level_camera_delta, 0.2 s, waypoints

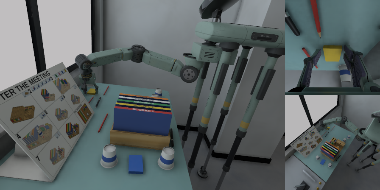R -293 463 1015, 2 88 47, -100 0 4, 64. Base. Camera 1269, 4 41 91, 99 -10 0

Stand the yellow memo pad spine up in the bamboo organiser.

R500500500500500500481 B500500500
